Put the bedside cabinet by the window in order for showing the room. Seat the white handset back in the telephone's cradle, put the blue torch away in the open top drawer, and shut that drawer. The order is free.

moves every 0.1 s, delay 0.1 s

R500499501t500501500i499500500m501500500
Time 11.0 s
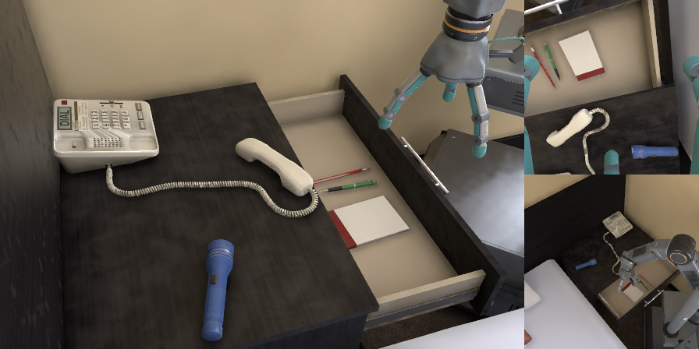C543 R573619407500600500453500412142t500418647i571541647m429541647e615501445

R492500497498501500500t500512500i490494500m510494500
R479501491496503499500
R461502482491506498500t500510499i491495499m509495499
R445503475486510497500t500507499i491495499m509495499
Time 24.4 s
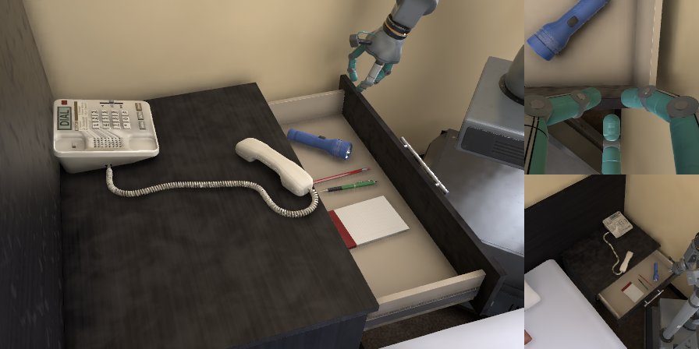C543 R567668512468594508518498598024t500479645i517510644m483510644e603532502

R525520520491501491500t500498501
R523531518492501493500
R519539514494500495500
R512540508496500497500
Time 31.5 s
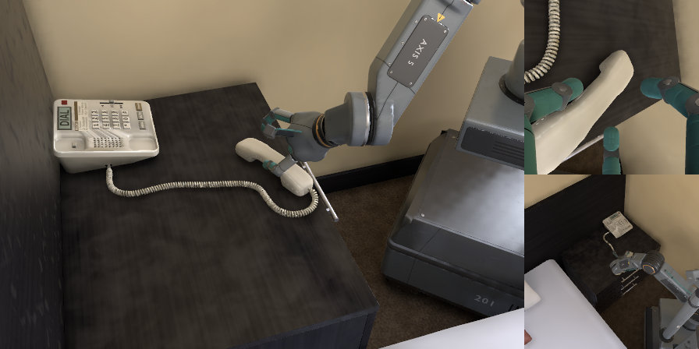C543 R513660438448567554539462584062t500461646i534520646m466519646e589560435

Rt500508498i490494497m510494497
Rt500501500i499499500m501500500
hold
Rt500498501i493496501m497501501
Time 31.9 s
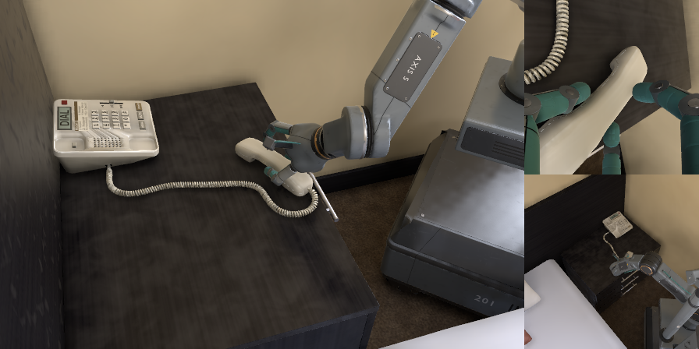C543 R513665438448567554539463584047t500468646i527516645m473515645e587563434

Rt500512497i485491495m515491495
Rt500526490i470483484m531482484
Rt500501501i499500501m500500501
Rt500512496i494497498m509488495
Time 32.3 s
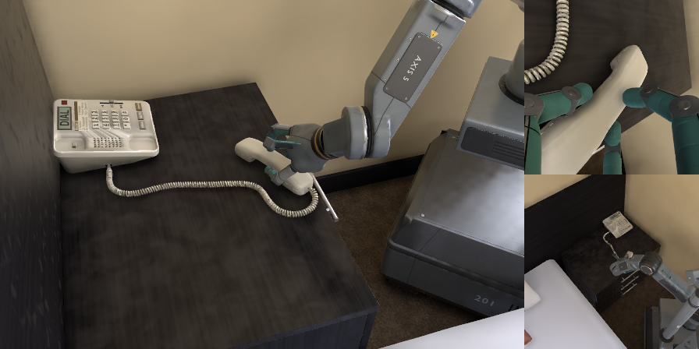C543 R513665438448567554539463584031t500471645i513508641m479517644e587563434

Rt500525489i485491491m521477485
Rt500533482i472484477m533474474
Ri478487482
R500497500i482490486m532473474
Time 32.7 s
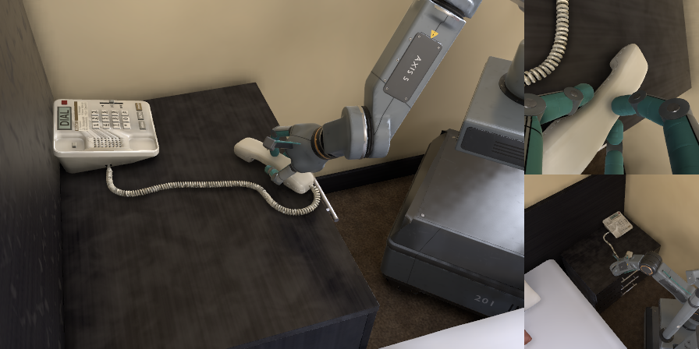C543 R513665438448567554539463584025t500471646i506504638m479516645e587563434

R500493500i488493493
R500484501499500500500t500532482i492495497m531472473
R501475501i494496499
R501470501
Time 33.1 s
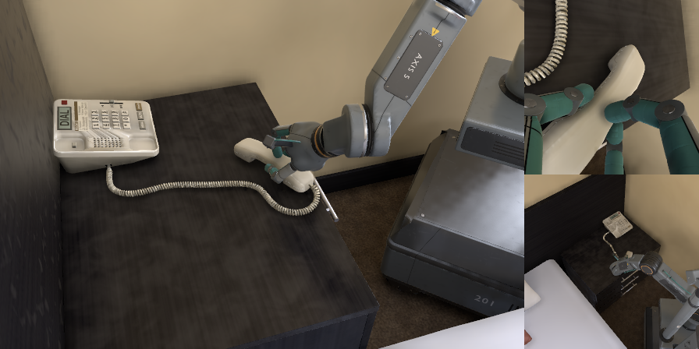C543 R513663438448567554539463584021t500472646i501501633m479516645e588562434

R501469500m530470473
R501475500
Rt500533481i494497499m530469472
hold
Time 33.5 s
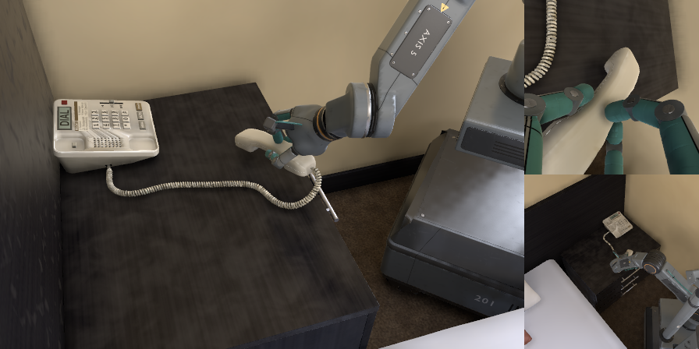C543 R513654438448567553539463584022t500472646i501501634m479516645e591556437

R500497501t500533480i495498500
Rt500534480i496498501m530468471
hold
Ri497499502
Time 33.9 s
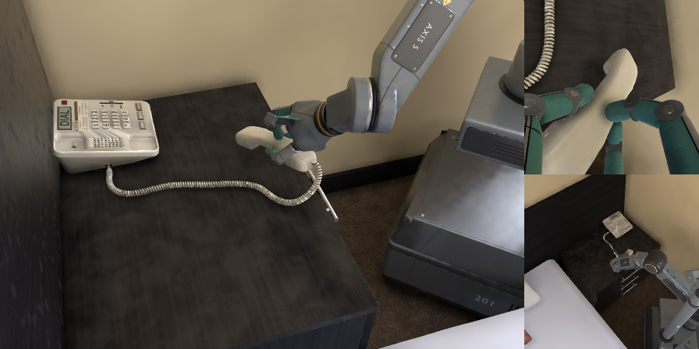C543 R513653438448567553539463584022t500472646i501501634m479516645e591555437

hold
R500499500t500532481m530467470
Ri495498498
Ri494497496
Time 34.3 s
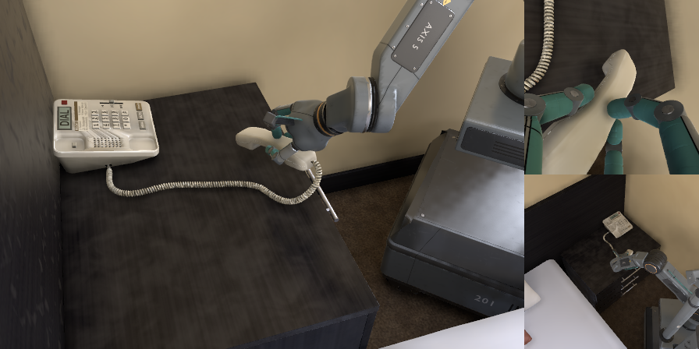C543 R513653438448567553539463584023t500472645i503503638m479516645e591555437

hold
hold
Rt500532482i494497497m529466470
R494498501500498501500
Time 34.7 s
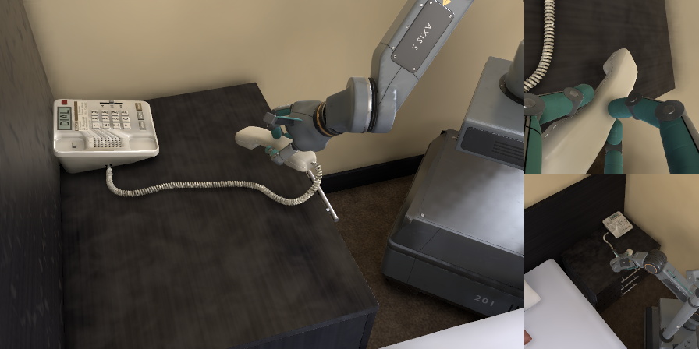C543 R513653438448567553539463584023t500472645i503503638m479516645e591555437

R481497503500495502500i495498498m529465470
R463494506501489505500
R445492509501481508500
R434490511502474511500
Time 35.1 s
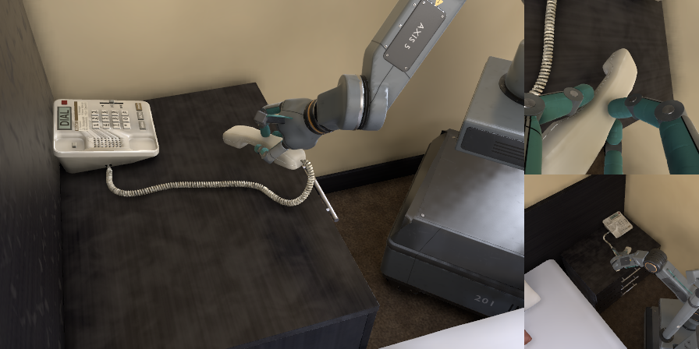C543 R505652439443565550534464587023t500472645i503503638m479515645e590556438

R430490511502470513500
R432491511502468513500i496498499m528465471
R437492510502468513500
R442492510502469512500
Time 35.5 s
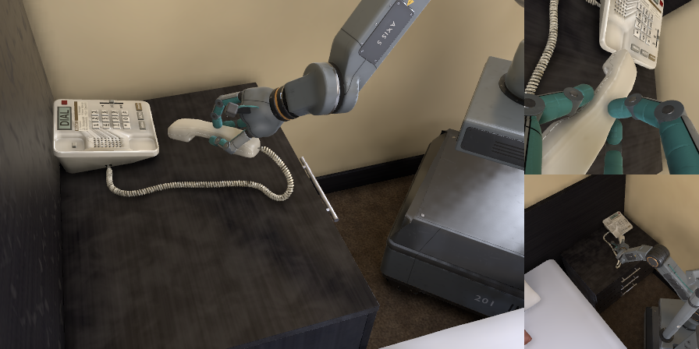C543 R482649442421555529510464593023t500472645i503503638m478515645e583559446

R446493509502471511500
R448493509502473510500
R449493509502474510500
R449494509502475510500
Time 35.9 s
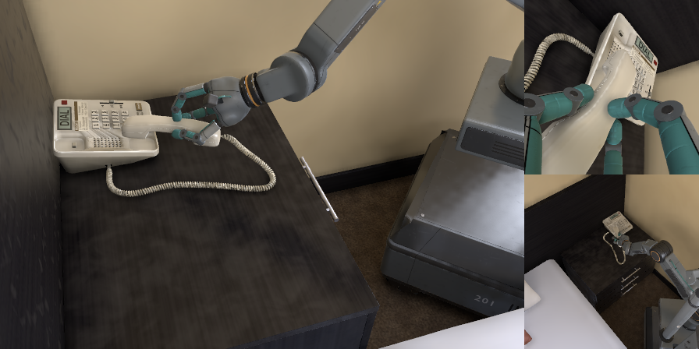C543 R463646443410544503484462591023t500472645i503503639m478515645e575564457

R449495509502477509500i498499499
R449498509501479508500
R451501509501482507500
R457507508501486506500
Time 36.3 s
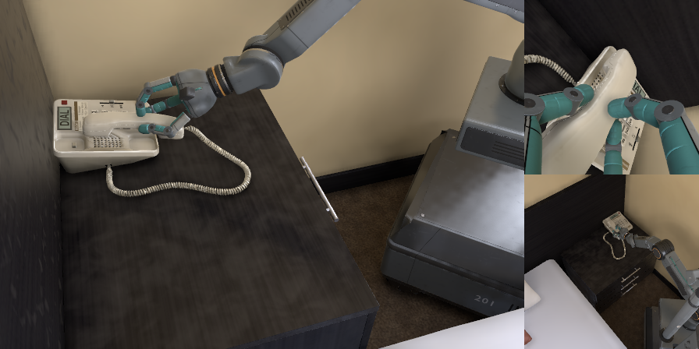C543 R446645445408535481466458584023t500472645i503503638m478515645e567575467

R467514505501491504500
R479516502
R489511501
Ri499499500
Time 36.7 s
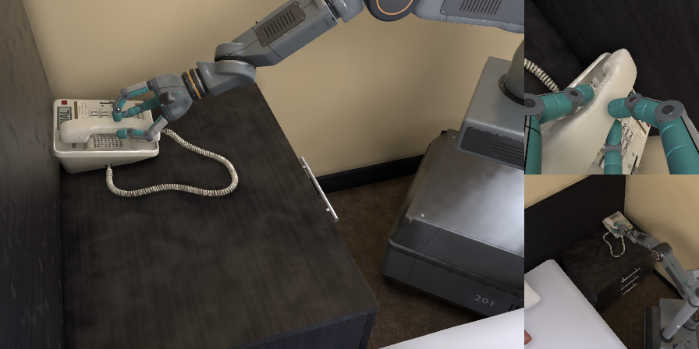C543 R435650446410532472459456580023t500472645i503503638m478515645e562592472

hold
hold
hold
hold
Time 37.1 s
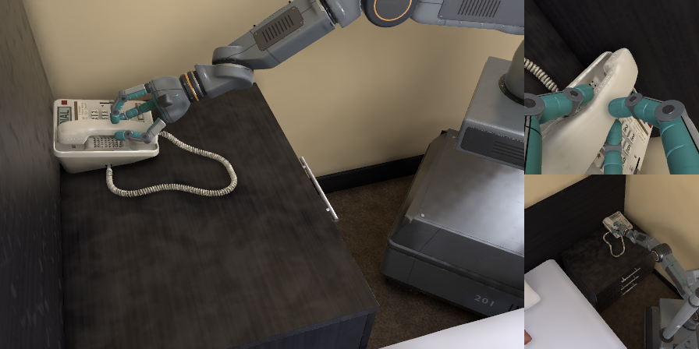C543 R434650446409531472459456580024t500472645i504503639m478515645e561595472

hold
R501497500
R501497499
hold
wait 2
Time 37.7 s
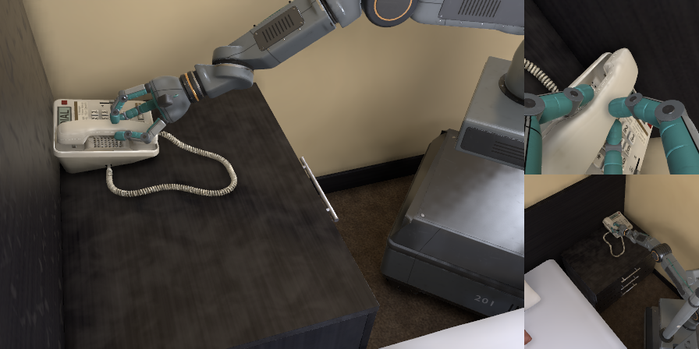C543 R434650446409531472459455580024t500472645i504503639m478515645e561595472

hold
R500500500501500500500t499532481i499498500m529466471
R499502500503501499500
R499504500503501498500
R499504500
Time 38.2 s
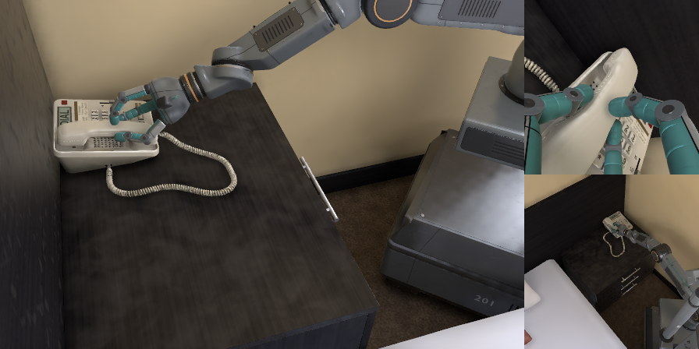C543 R434651446410533472459454579024t500472645i504503639m479515645e561595472

R499504500
R499505500
R500504499t499530483i502500501m526467474
R500502500t499528485i504501503m524468477
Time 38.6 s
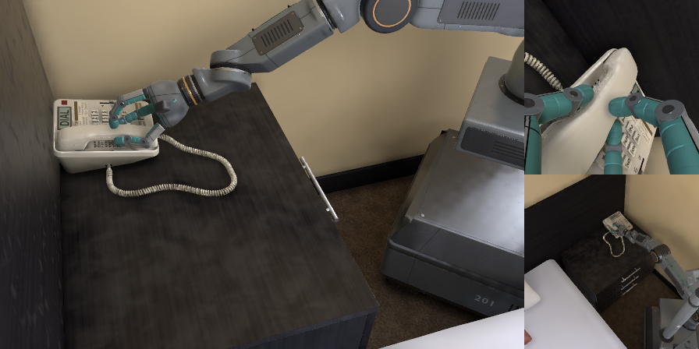C543 R433653446410534473459454579024t500472645i504503639m478515645e561597471

Rt500515494i502500501m514482490
R501498501t500500501i498500499m500499500
Rt500498500i499501498m498501500
Rt500496500i502502499m497501500
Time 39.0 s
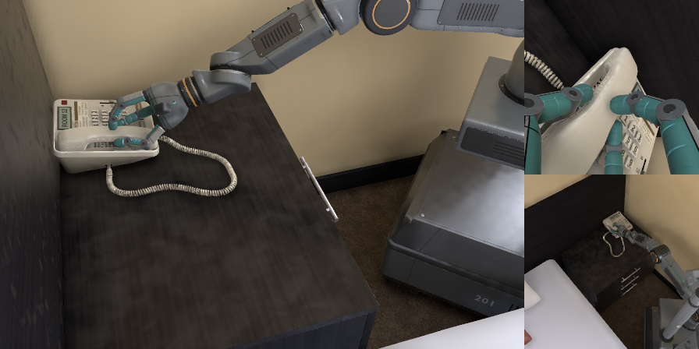C543 R433654446410534473459454579027t500470646i506504640m477517645e561598471

Rt500492500i514508503m493502500
R501498500t500490501i521511506m491502501
Rt500496501i520511505m494501501
Rt500501501i514507504
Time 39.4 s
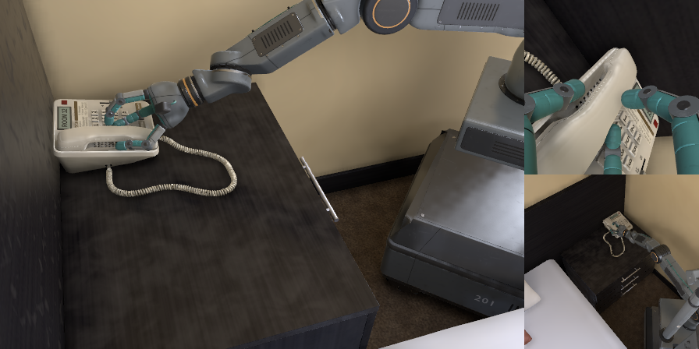C543 R433654446410534473459454579049t500461646i520512644m470519646e561598471

Ri508504502
Ri504502501
hold
hold
Ri501501500
